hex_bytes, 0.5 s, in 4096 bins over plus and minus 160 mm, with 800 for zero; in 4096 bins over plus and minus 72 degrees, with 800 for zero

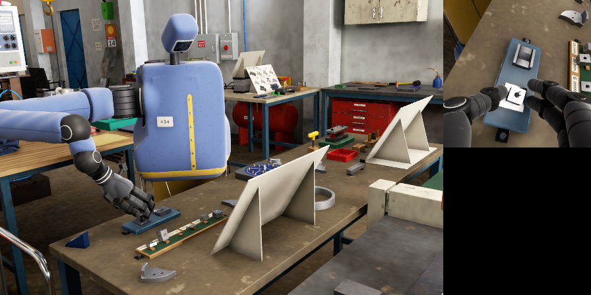R -287 548 1300, 43 81 40, 84 -19 -51, 30, tips 0 -27 177, 15 26 178, -15 26 178. Base. Camera 1460, -1 25 97, 100 4 0

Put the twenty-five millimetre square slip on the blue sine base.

8057FC806800800800FAD80083F7DA8007DF7E68007D57E5800800800
